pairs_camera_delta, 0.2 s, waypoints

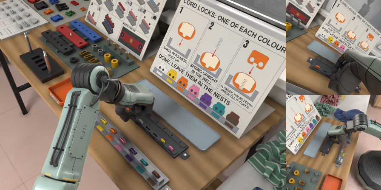R -25 67 896, 2 71 70, 84 -38 37, 0, tips 23 47 129, 26 64 131, 8 54 77, -13 52 68. Base. Camera 713, -1 -72 -70

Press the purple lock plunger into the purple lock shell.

position x=+1 y=+30 z=-43 rotation rx=-0.5 ry=-0.6 rz=+0.0 grip=+1 thumb thumb_x=+2 thumb_y=+9 thumb_z=-4 index index_x=+1 index_y=-8 index_z=-5 middle middle_x=+0 middle_y=+0 middle_z=+0 ring ring_x=+0 ring_y=+0 ring_z=+0 | base forward=+0 left=+0 turn_left=+0.1
